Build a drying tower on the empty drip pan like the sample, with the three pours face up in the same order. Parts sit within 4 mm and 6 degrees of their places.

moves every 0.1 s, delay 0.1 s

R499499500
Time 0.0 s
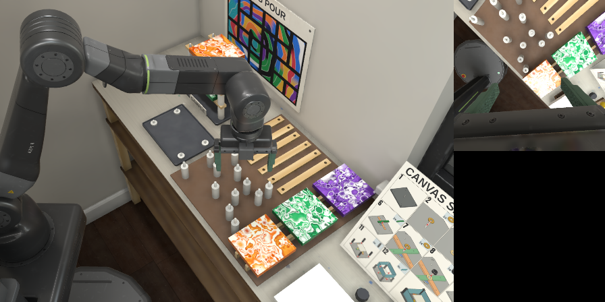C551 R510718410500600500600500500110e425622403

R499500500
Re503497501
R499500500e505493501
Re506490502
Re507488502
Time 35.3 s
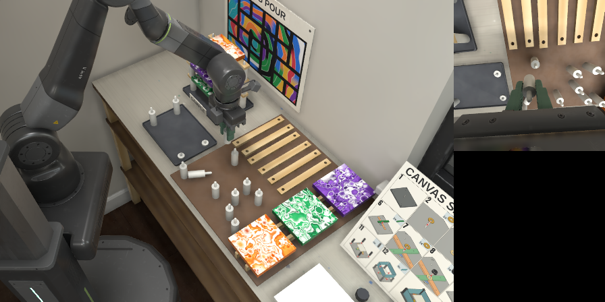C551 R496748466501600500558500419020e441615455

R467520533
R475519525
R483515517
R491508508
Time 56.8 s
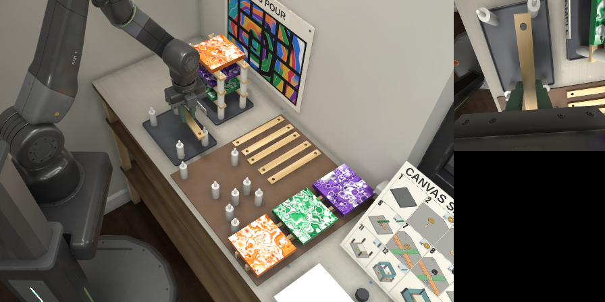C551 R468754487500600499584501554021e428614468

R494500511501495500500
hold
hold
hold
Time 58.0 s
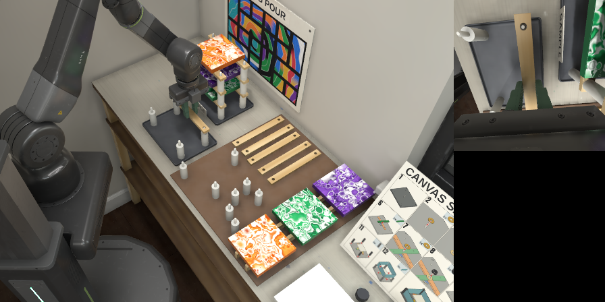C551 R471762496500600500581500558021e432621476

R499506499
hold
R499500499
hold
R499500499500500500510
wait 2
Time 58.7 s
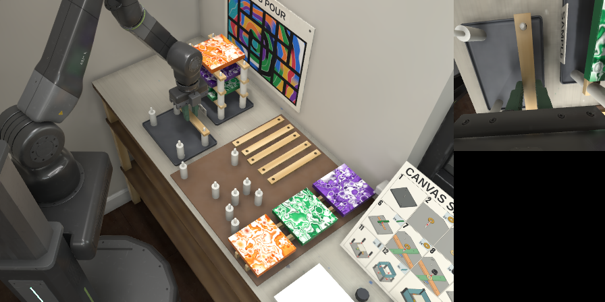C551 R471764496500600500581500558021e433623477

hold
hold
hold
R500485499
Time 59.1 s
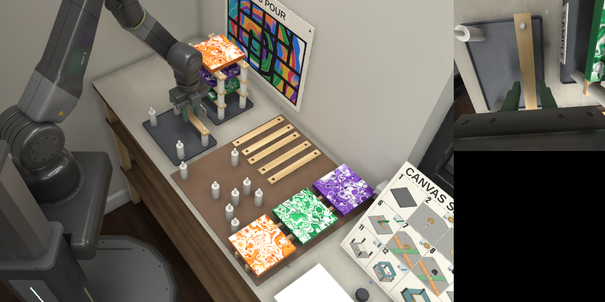C551 R471764496500600500581500558031e433623477

R503472498500502500500
R511472493500507500500
R519478488500512500500
R525482486500516500500
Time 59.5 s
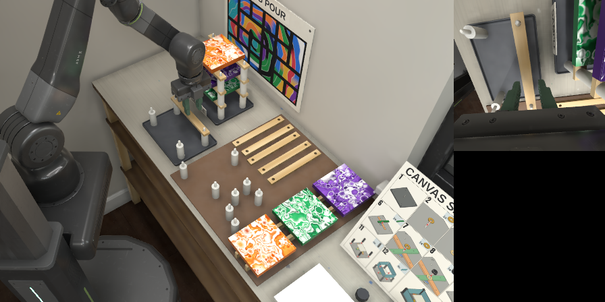C551 R476753493500600500587500550031e431617470

R527484484500518500500
R529488483500518500500
R530492483500518500500
R530498483500518500500
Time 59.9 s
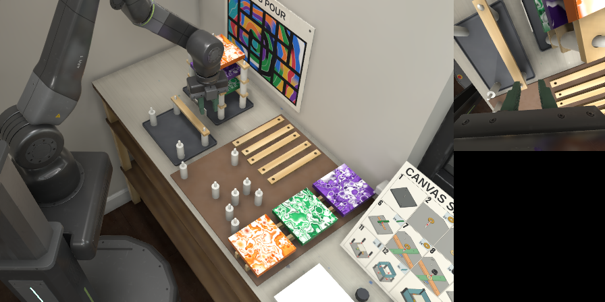C551 R489748486500600500597500524031e437616464

R530502483500518499500
R530506482500518499500
R531508482500518500500
R531509482500518500500
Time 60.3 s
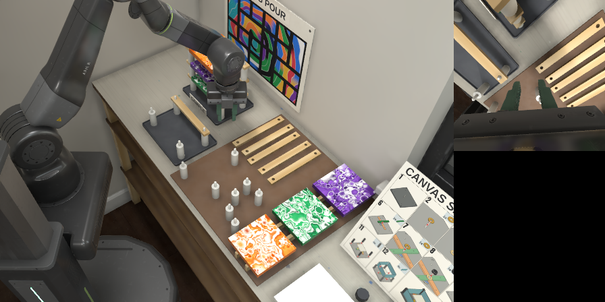C551 R503751478500600500600500496031e446621461

R531509483500518499500
R531509483500518499500
R531509483500518500500
R531509482500518500500
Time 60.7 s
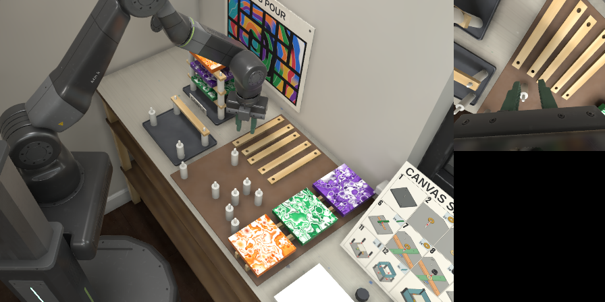C551 R517755471500600500595500469031e456628457

R531509482500518500500
R530508483500518499500
R530508483500518499500
R531509482500518500500
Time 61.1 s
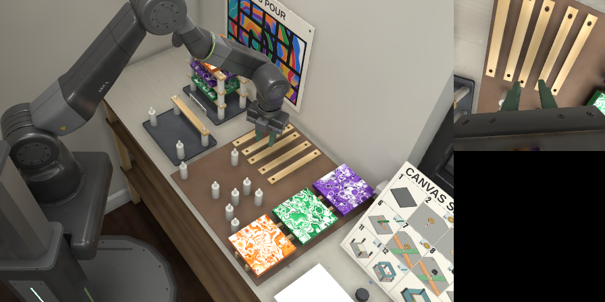C551 R531759463500600500582500443031e465636454

R531510483500518500500
R530510484500518499500
R527510484500516499500
R520508488500512500500
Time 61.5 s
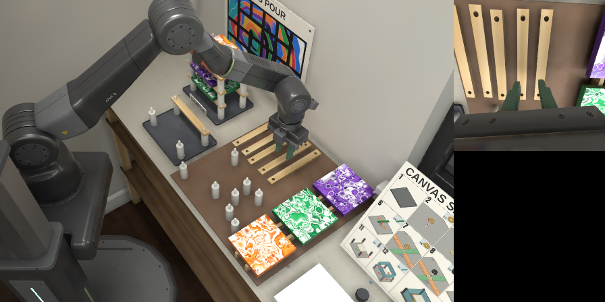C551 R545764456500600500565500424031e473646450

R512505492500508500500
R505502497500504499500
hold
hold
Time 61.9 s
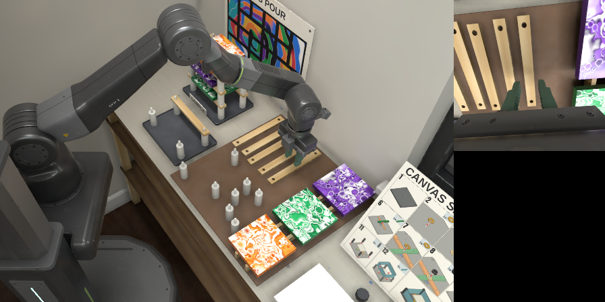C551 R548766454500600500558500419031e475649449

hold
hold
R502513503
R505527505
R504530504
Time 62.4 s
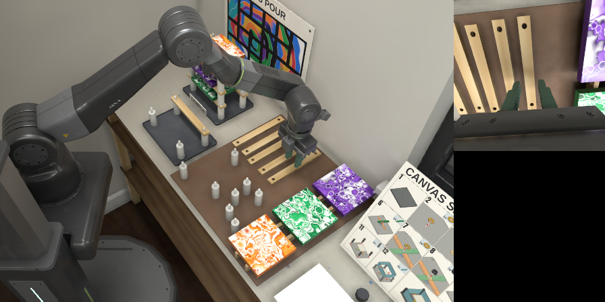C551 R550772455500600500559500419031e478654450

R501522501
R498511500
R498503500500500500500
hold
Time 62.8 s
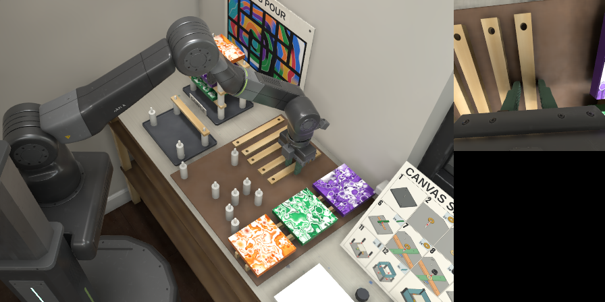C551 R550778456500600500559500419031e479658450

hold
R500499499500500500469
hold
hold
hold
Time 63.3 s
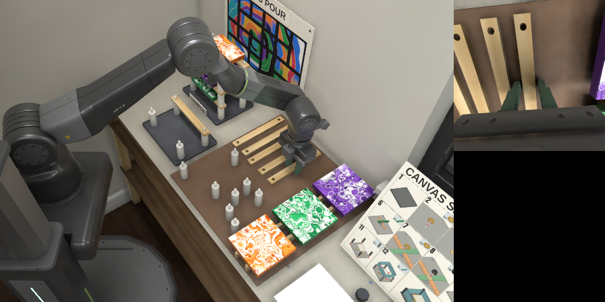C551 R550778455500600500559500419021e480659450

hold
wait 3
R499489500
R499478500
R499471500
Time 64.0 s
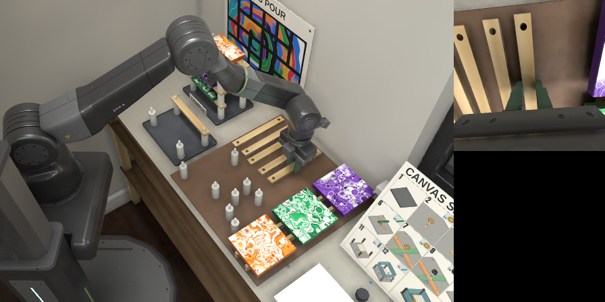C551 R550773455500600500559500419021e478656450

R499471500
R499476500
R499484500
R499493500
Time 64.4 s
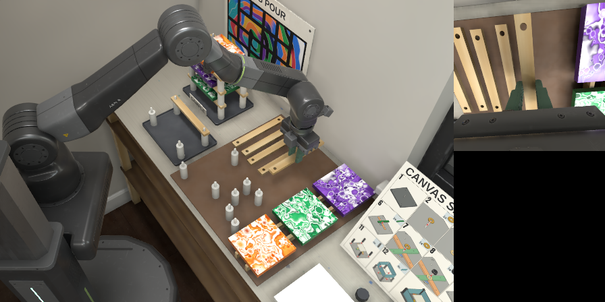C551 R550763455500600500559500419021e475650449

R499497500
hold
hold
R496487501500494500500
R493474502500488500500
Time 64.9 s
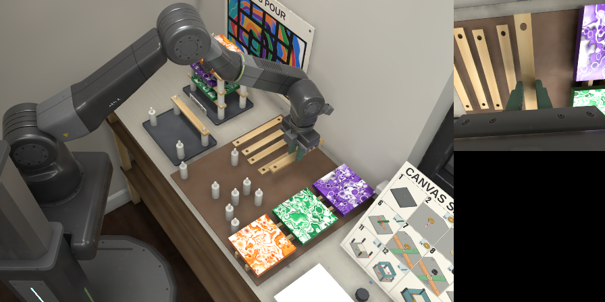C551 R550763455499600500559500420021e474648449

R488468503500485499500
R483469505500483500500
R478474507500482500500
R474480508500482500500
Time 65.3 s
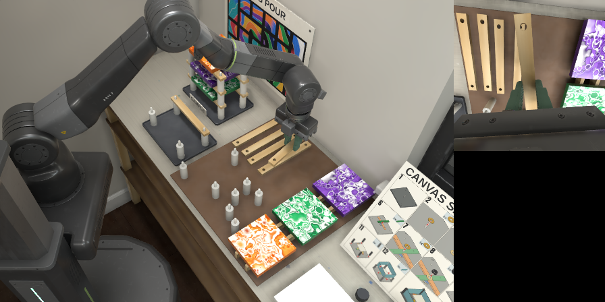C551 R544749457500600500577500436021e467636449

R469486509500482500500
R465491511500481500500
R461498512500481500500
R458503513500482501500
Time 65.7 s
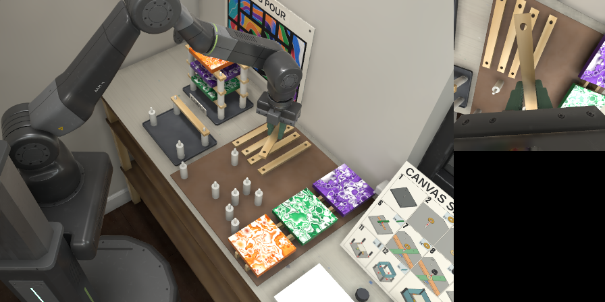C551 R530744462501600500592500461021e457626451

R456505514500482501500
R456505514500482500500
R455505514500482500500
R455505514500481500500
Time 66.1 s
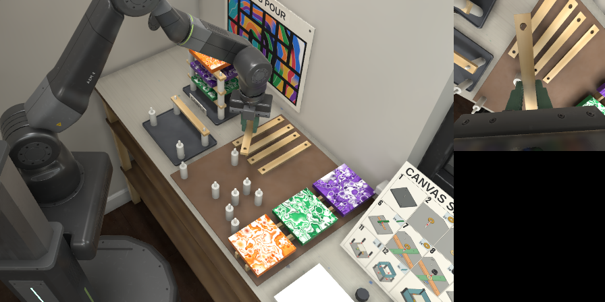C551 R511747468500600500599500488021e448620455

R456505514500482500500
R456505514500482500500
R456505514500482500500
R455506514500482500500
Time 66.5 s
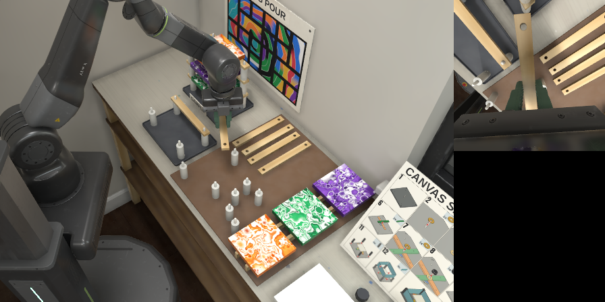C551 R492749474501600500599499516021e438615459

R455506514500481501500
R456505513500481501500
R457505513500482500500
R459505513500484500500
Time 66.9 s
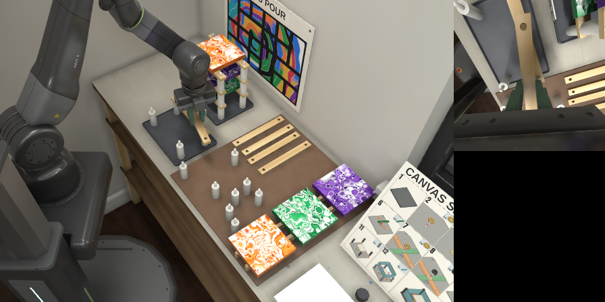C551 R472752481500600500590500544021e429612464

R468504510500487500500
R479503506501491500500
R489501502
R497499500500499501500
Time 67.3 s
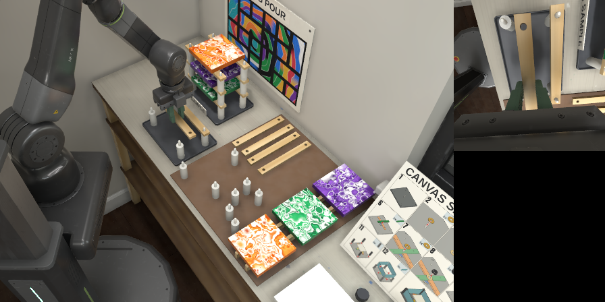C551 R460754484501600500581499559021e424611467

hold
hold
R489502497
R479504494
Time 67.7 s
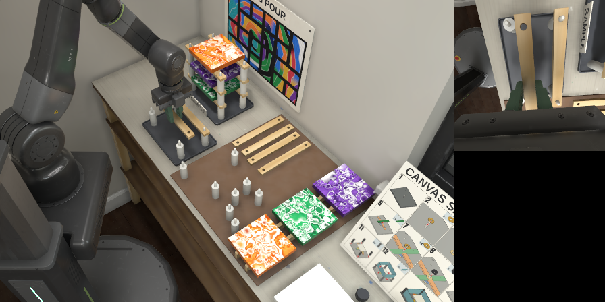C551 R460754484500600500581500559021e424611468

R480507495500500499500
R488511496
R494514498
R498515499
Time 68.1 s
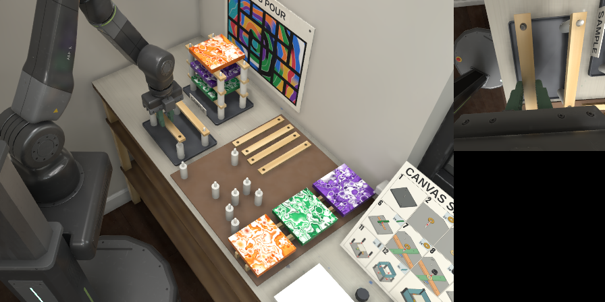C551 R453758483500600500581500559021e423613471

R499514499
R499512499
R499506499
hold
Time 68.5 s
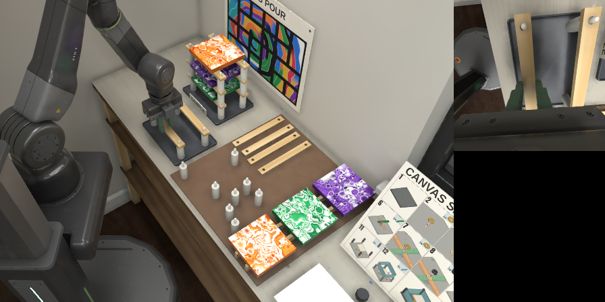C551 R453764482500600499581500559021e426617475

hold
R499501500500500500515
hold
hold
hold
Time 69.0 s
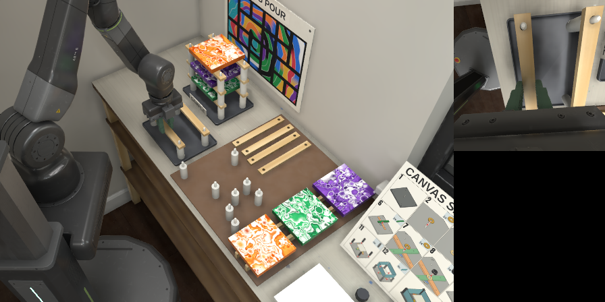C551 R453764482500600499581500559031e426617475

hold
hold
R500484498500501499528
R503471497500502498500
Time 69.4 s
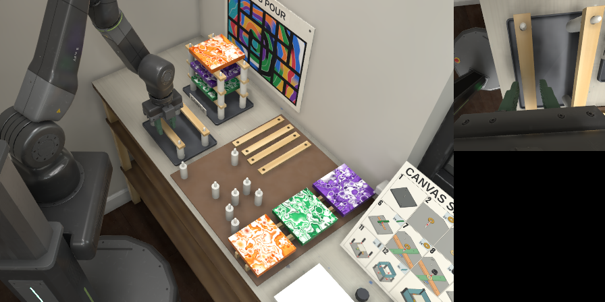C551 R453764483500600499581500559046e425615473

R511472492500505495500
R521480486499509491500
R528484482498511489500
R530485480498513487500
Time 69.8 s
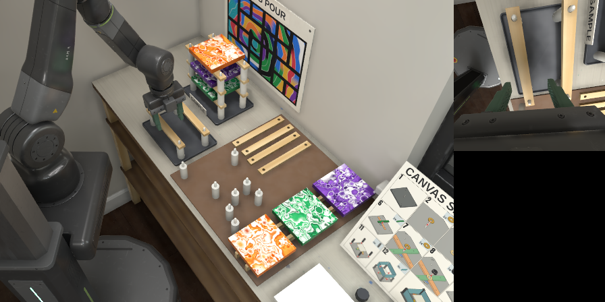C551 R459753478510599498586493550064e422609464

R531486479498514486500
R531487479498513486500
R531490479498513487500
R531492479498513487500
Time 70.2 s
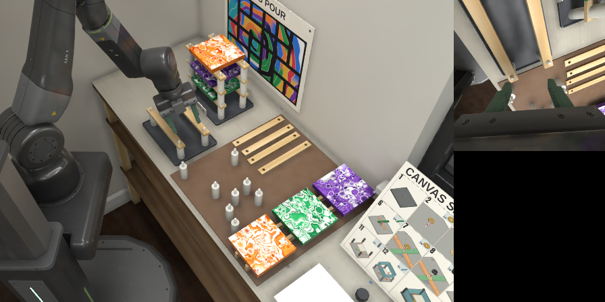C551 R474747469528595491591476533064e425608458

R532494479498513486500
R533496478498513486500
R533497477498514486500
R532497478498514486500
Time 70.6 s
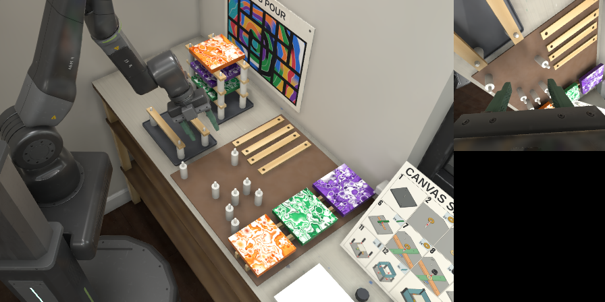C551 R488745459544588480590459515064e434611453

R532497478498513487500
R532498478498513487500
R531499477498513486500
R530500478498513486500
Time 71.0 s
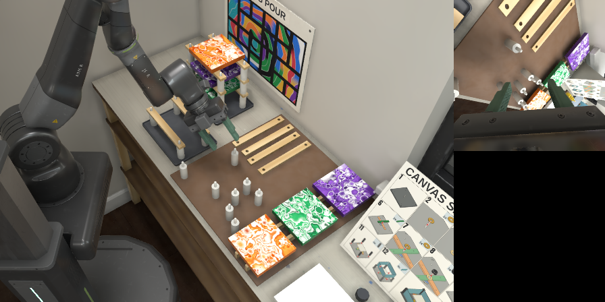C551 R503745449555577468581442499064e444616451

R529502478498513487500
R528504479498513487500
R527506479497513487500
R527508479497513487500
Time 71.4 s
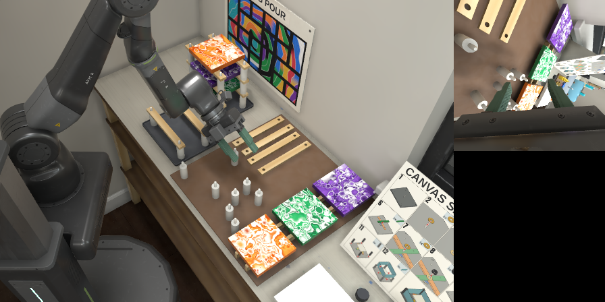C551 R516746440561564454566426486064e455625452

R526509479498514486500
R525510480498513486500
R524512481498513487500
R523515481498513487500
